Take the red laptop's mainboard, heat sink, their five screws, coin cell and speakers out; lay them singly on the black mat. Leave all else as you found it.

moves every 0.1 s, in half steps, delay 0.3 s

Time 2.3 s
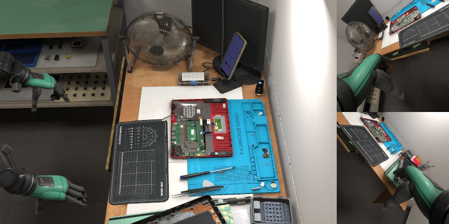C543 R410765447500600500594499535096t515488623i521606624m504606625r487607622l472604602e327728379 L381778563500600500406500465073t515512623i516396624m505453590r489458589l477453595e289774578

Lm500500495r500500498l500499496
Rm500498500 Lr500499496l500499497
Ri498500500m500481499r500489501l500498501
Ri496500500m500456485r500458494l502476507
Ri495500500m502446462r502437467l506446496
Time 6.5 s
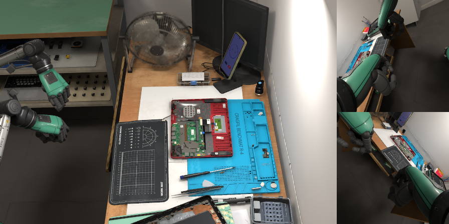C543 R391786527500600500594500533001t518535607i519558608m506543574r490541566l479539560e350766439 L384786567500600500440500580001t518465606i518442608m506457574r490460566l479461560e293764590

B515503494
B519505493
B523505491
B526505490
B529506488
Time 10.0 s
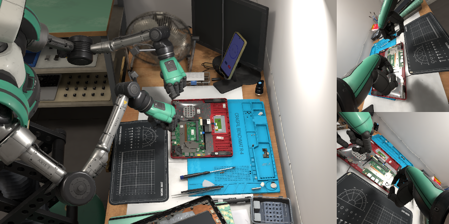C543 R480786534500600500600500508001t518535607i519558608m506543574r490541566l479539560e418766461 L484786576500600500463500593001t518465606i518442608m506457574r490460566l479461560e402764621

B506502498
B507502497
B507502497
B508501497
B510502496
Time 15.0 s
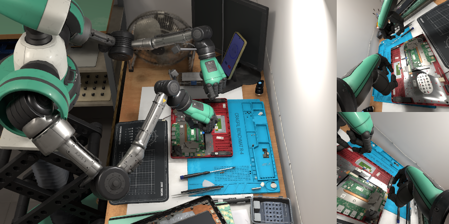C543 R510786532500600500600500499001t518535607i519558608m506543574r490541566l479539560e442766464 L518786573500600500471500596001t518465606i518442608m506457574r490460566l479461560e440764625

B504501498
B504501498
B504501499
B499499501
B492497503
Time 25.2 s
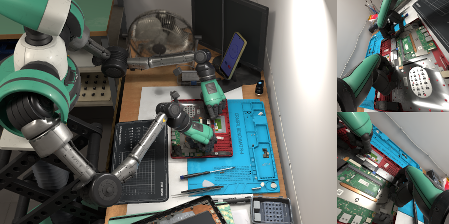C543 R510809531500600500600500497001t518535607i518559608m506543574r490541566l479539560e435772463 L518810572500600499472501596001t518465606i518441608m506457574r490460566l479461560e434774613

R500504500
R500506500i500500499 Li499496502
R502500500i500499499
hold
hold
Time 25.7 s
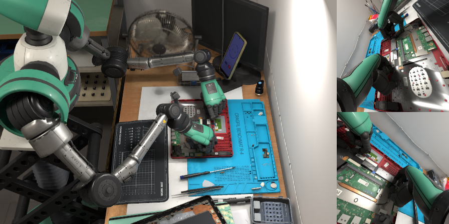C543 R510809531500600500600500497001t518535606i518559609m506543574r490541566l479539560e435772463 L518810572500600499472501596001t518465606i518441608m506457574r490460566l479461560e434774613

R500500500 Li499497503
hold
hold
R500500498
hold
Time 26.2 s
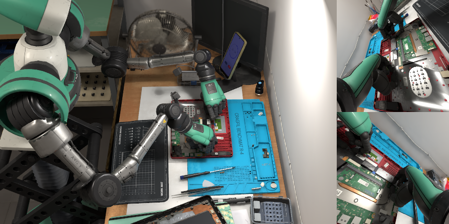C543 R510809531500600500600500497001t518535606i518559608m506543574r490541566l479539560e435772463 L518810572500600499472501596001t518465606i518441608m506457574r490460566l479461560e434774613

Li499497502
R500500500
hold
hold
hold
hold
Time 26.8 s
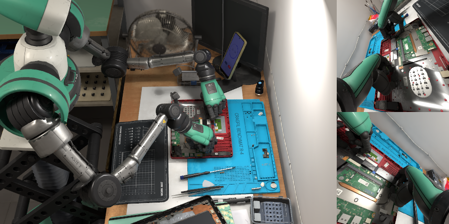C543 R510809531500600500600500497001t518535606i518559608m506543574r490541566l479539560e435772463 L518809571500600499472501596001t518465606i518441608m506457574r490460566l479461560e434774613

R502502500
Li500498501
hold
hold
hold
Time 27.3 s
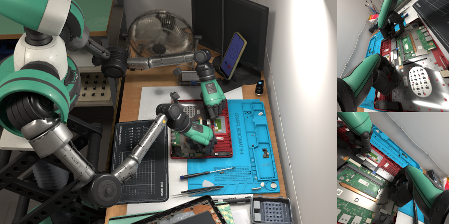C543 R510809531500600500600500497001t518535606i518559608m506543574r490541566l479539560e435772463 L518810572500600499472501596001t518465606i518441608m506457574r490460566l479461560e434774613

hold
R500504500 Li500499501
Li499499501
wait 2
L498508500
Li500499501
Li500500501
Ri500500501
hold
Rt500499500i501495500
hold
Ri500495500
R500504500t500503499i500499499m500500499l500500499
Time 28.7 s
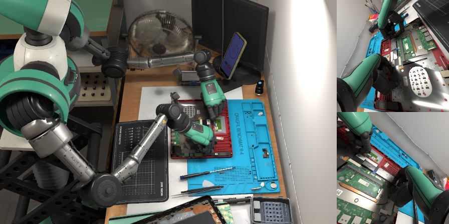C543 R510809531500600500600500497001t518535606i519558608m506543574r490541566l479539560e435772463 L518810571500600499472501596001t518465606i518441608m506457574r490460566l479461560e434774613

Rt500505498i500498498m500500497r500500497l500500497
Rm500500497l501500497
Ri500498499m500500497r500500497 L498508500
Rm500500497r500500497l501501498
R502502500t501503499m500500497l500500498
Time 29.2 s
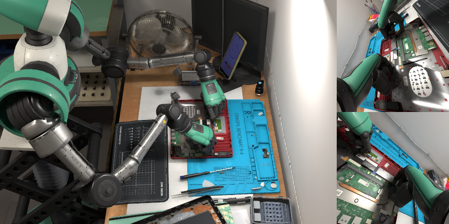C543 R510810531500600500600500497000t517536606i519555606m506543572r490541564l478539558e435772463 L518810571500600499472501596001t518465606i518441608m506457574r490460566l479461560e434774613

Ri500499500m500500497r500500497l500500498
Rt501503499m500500497r500500497l500500498
Rm500500497l500501498
Rt500504499m500501498r499501498 Li500499500
Rm500501498l500501499 L498510500
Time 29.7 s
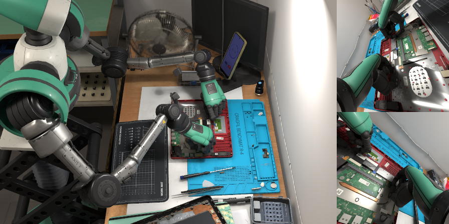C543 R509810531500600500600500497000t517537605i519552606m506543567r491540560l479540554e435772463 L518810571500600499472501596001t518465606i518441608m506457574r490460566l479461560e434774613

Rr500501499
Rr500501499
R502502500t501503499
R500500498 Li500499502
R500498498i500499500 Li499499502
R500496500t501503499
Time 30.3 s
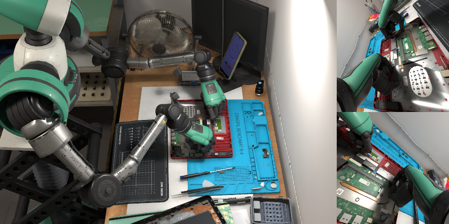C543 R509810531500600500600500497000t517537605i519552606m506544564r490542557l478541552e435772463 L518810572500600499472501596001t518465606i518441607m506457574r490460566l479461560e434774613

R500494500
R502494500m500500501r500500501
R502494500t500499500i499503501m500499504r500499504l500500502 Li499499502
R502494500t500496501i499507502l500500504
R502496500t500495501i499508501m500500507r500499507l500499503
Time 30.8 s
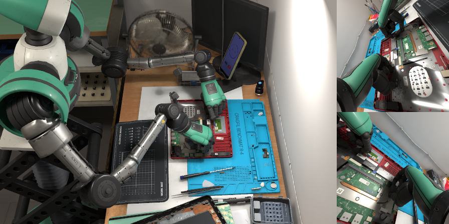C543 R509809531500600500600500497000t518539605i519552606m506544564r490542557l478541552e434772463 L518810571500600499472501596001t518465606i518442607m506457574r490460566l479461560e434774613

Ri499505501m500500506l500499502 Li499498502
R502500500m500500505r500499503l500500502
Rr500500501l500500502
hold
hold
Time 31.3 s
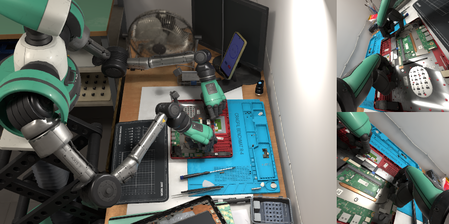C543 R509808531500600500600500497003t518534606i518560608m507543573r490540565l478540557e435772463 L518810571500600499472501596001t518465606i518442607m506457574r490460566l479461560e434774613

Ri500499499l501499502 Li499498503
R502502500t500501500i500499500l501499501 Li499497503
hold
R502502498
R502502500
R500504500 L498508500
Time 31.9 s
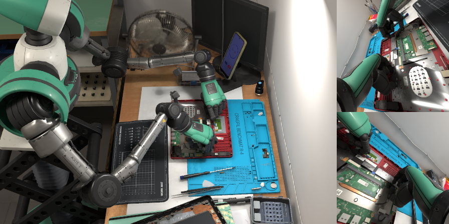C543 R510808531500600500600500497002t518534606i518560608m507543574r490540566l479539559e435772463 L518810571500600499472501596001t518465606i518442608m506457574r490460566l479461560e434774613

hold
hold
hold
hold
hold
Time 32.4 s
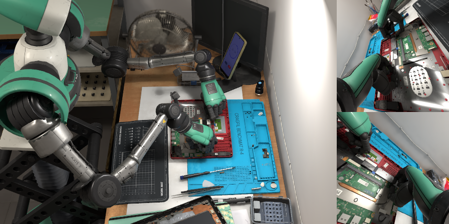C543 R510809531500600500600500497002t518535606i518560608m507543574r490540566l479539559e435772463 L518810571500600499472501596001t518465606i518442608m506457574r490460566l479461560e434774613

Li499496502
R500502498
hold
hold
R502502500
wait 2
R500502500
hold
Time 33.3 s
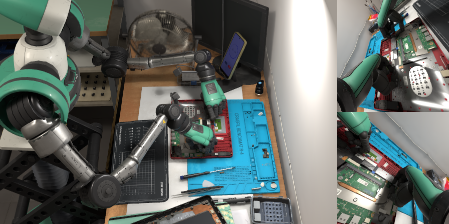C543 R510809530500600500600500497002t518535606i518560608m507543574r490540566l479539559e434772462 L518810572500600499472501596001t518465606i518441608m506457574r490460566l479461560e434774613

R500502500
hold
hold
Li499497503
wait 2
L498508500
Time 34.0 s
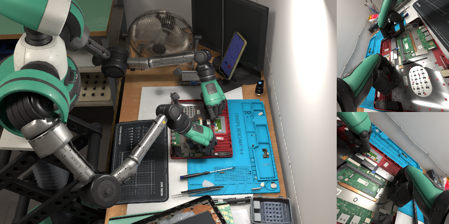C543 R510809530500600500600500497002t518535606i518560608m507543574r490540566l479539559e434772462 L518810572500600499472501596001t518465606i518441608m506457574r490460566l479461560e434774613

Rt499500501
Rt499501501i500497500
Rt500503500i501495499
Rt500504500i500499499
Rt500500499i500497498
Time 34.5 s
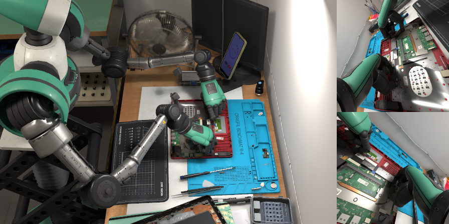C543 R510809530500600500600500497001t518535606i518560608m507543574r490540566l479539559e434772462 L518810572500600499472501596001t518465606i518441608m506457574r490460566l479461560e434774613

Rt501502498i501496497m500500497r500500498l500500498
Rt501501499i501496498r500500497
R500502500m500500497r500500497l500500497
Rm500500497r500500497l500501498
Rr500501498
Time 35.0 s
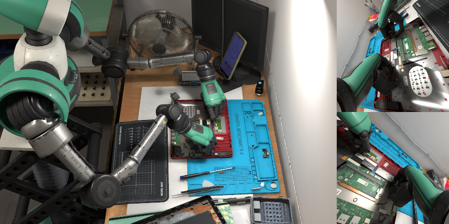C543 R510809530500600500600500497001t517535606i518559608m507543572r490540565l479539558e434772462 L518810572500600499472501596001t518465606i518441608m506457574r490460566l479461560e434774613

hold
Li499496502
hold
Rm500501499r500500499l501500499
Ri500497499m500500499l500500499
Rt500501500i500499500l499500500
Rt500499500i500501500m500499501r500500501l500500501
R500500500t500498500m500500501r500500501
Ri500501500
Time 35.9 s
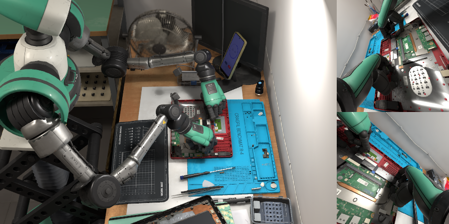C543 R510809530500600500600500497001t518535606i518559608m507544568r490541560l478540555e434772462 L518810572500600499472501596001t518465606i518441608m506457574r490460566l479461560e434774613

R502498500i500501500 Li499497502
R502496500i500499499m500500505r500499505l501499504
Rt500501500r500500502l500500502
Rr500500502l500500502 Li499497503
Rr500500502l500500501
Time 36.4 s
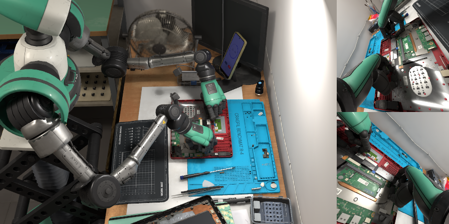C543 R510809530500600500600500497003t517534606i518560608m507543569r490541561l478540556e434772462 L518810572500600499472501596001t518465606i518441608m506457574r490460566l479461560e434774613

hold
Rl500499501
hold
Li499497502
hold
R500500500
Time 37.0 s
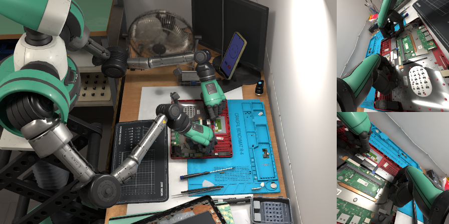C543 R510809530500600500600500497001t518535606i518559608m507543574r490540566l479539560e434772462 L518810572500600499472501596001t518465606i518441608m506457574r490460566l479461560e434774613

hold
R498500502
hold
R500502500 Li499498503
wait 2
R500502500
Li499497502
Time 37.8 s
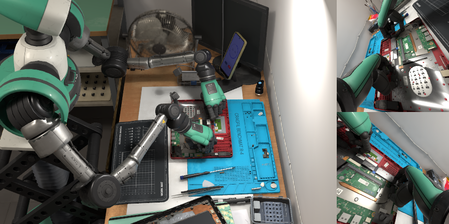C543 R509809531500600500600500497001t518535606i518559608m507543574r490540566l478539560e434772462 L518810572500600499472501596001t518465606i518441608m506457574r490460566l479461560e434774613

hold
hold
Ri500500501
hold
R500502500
hold
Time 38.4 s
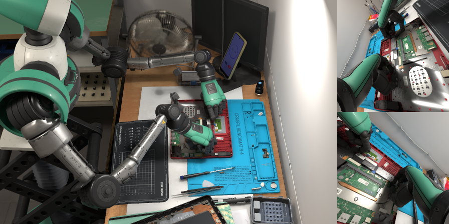C543 R509809530500600500600500497001t518535606i518559608m507543574r490540566l478539560e434772462 L518810572500600499472501596001t518465606i518441608m506457574r490460566l479461560e434774613

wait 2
R500500500
hold
R502502500499500492500
R500502500499500486500 Li499497502
R500502500499500488500
Ri499500500
L498508500
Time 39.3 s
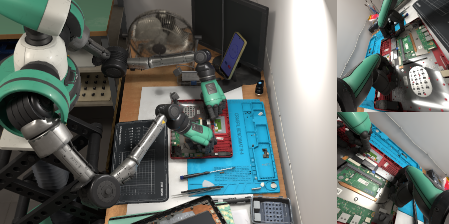C543 R510809530502600500600498497001t518535606i518559608m507543574r490540566l478539560e434772462 L518810572500600499472501596001t518465606i518441608m506457574r490460566l479461560e434774613

hold
hold
R500502500t500500501
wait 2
R500504500
hold
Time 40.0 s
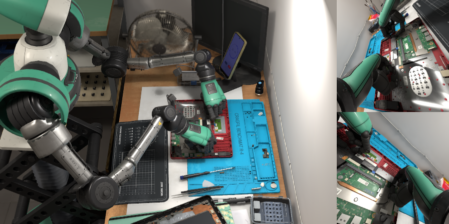C543 R510809530507600500600493497001t518535606i518559608m507543574r490540566l478539560e433773461 L518810572500600499472501596001t518465606i518441608m506457574r490460566l479461560e434774613

Rt500499501
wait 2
Rt500504500i501495500
hold
Rt500501500i500497500
R500504500t500501498i500498498r500500499l501500499
Rt500502498i500497498m500500497r500500497l501500497
Rt501503498
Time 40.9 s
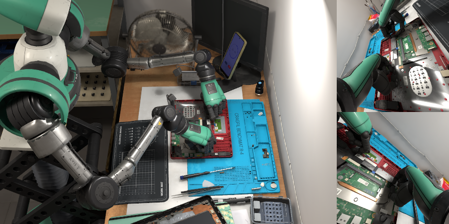C543 R510809530507600500600493497000t517536607i519558609m507543574r490540566l478539560e433773461 L518810572500600499472501596001t518465606i518441608m506457574r490460566l479461560e434774613

Rm500500497r500500497l500500497
Rm500500497r500500497 Li500498501
hold
Rt500503499m500500497r500501498l500501498
Li499498502
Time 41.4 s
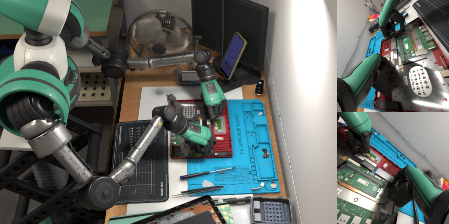C543 R510809530507600500600493497000t518536606i518558608m507543570r491540563l479539556e433773461 L518810572500600499472501596001t518465606i518441608m506457574r490460566l479461560e434774613

hold
Rm500501499r499501498l500501499
L498508500
hold
R500500500
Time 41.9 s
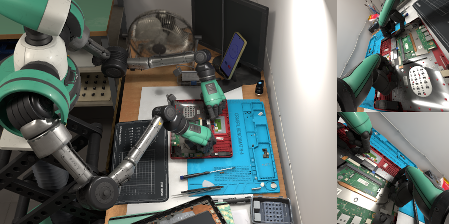C543 R510809530507600500600493497000t517536606i518558608m507544567r490541560l479540554e433773461 L518810572500600499472501596001t518465606i518441608m506457574r490460566l479461560e434774613

hold
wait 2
R500498500
hold
R502496500 Li499498503
Rt500502499r500500501
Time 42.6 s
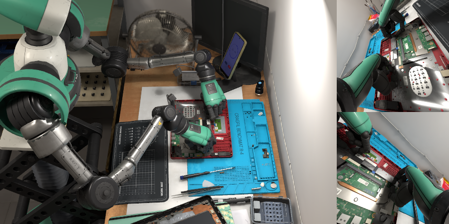C543 R510809530507600500600493497000t517536606i518558608m507544566r490542559l478541553e433773461 L518810572500600499472501596001t518465606i518441608m506457574r490460566l479461560e434774613

R500494502m500500501l501500501
R500494502
R500492500r500500501
R502492500
R502492500
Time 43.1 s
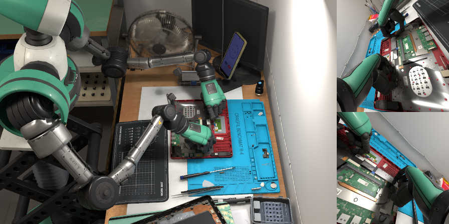C543 R510808531507600500600493497000t517536606i518558608m507544567r490542560l479541554e433772461 L518810572500600499472501596001t518465606i518441608m506457574r490460566l479461560e434774613

R500492500 L498510500
R500494500
L498508500
hold
hold
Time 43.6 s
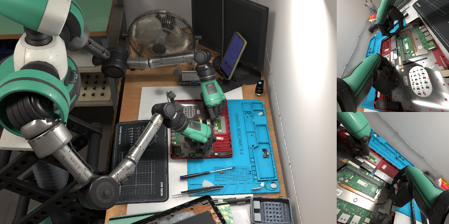C543 R509806531507600500600493497000t517536606i518558608m507544567r490542560l479541554e433772461 L518810571500600499472501596001t518465606i518441608m506457574r490460566l479461560e434774613

R500496500
R500490500
R500480500
R498474500 Li500497501
R490472501
R478474500500500502500
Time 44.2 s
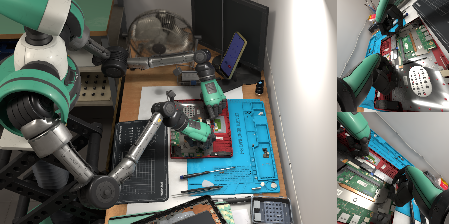C543 R510805531507600500600493497000t517536606i518558608m507544567r490542560l479541554e434772461 L518810571500600499472501596001t518465606i518441608m506457574r490460566l479461560e434774613

R464480500
R452488499500498502500 Li499498502
R440496498500498504500
R432500499e476504478 L498508500
R430500499500498504500 Li499498503
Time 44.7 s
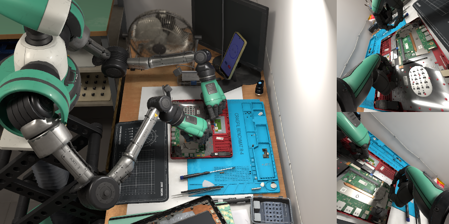C543 R505799531507600500600493497000t517536606i518558608m507544567r490542560l479541554e433772460 L518810572500600499472501596001t518465606i519441607m506457574r490460566l479461560e434774613

R430500499498498504500
R430500499
R430500501500500504500i501497498
R432500501500498504500r500500499
R432502501501498506500
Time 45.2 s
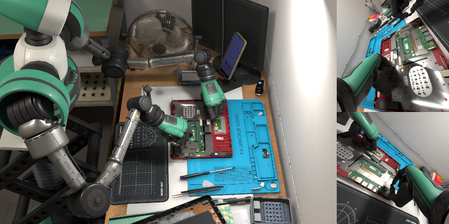C543 R486798530504600500600496499000t517536606i518558608m507544567r490542560l479541554e425774455 L518810572500600499472501596001t518465606i518441608m506457574r490460566l479461560e434774613

R440506500
R448510499498500504500e481500488
R462518500e485498489 L498510500
R476524500e485500491
R488532501500498502500i500498499e485502491 L498508500i499497502
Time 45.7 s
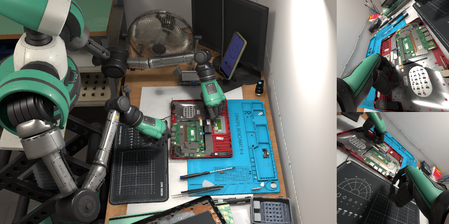C543 R469799530501600501600499499001t517535606i519558608m507544567r490542560l479541554e418775452 L518810572500600499472501596001t518465606i518441608m506457574r490460566l479461560e434774613

R496536500r500500501e489502493
R500534500m500499501
R502530500
R502520500
R500514502
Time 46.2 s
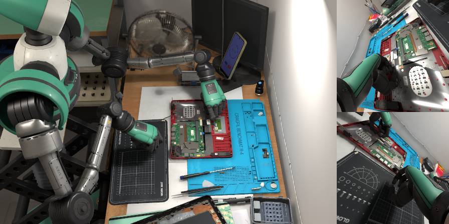C543 R465806530500600500600500500001t517535606i518558608m507544567r490541560l479541554e415775450 L518810572500600499472501596001t518465606i518441608m506457574r490460566l479461560e434774613

hold
hold
hold
R502502500
R502508500
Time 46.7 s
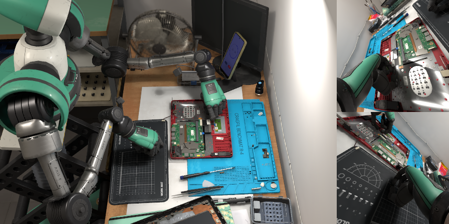C543 R464810530500600500600500500000t517535606i518558608m507543568r490542560l479541554e414775449 L518810572500600499472501596001t518465606i518441608m506457574r490460566l479461560e434774613

R500510500
R500508500
R500504500
R500504500
R500506500
hold
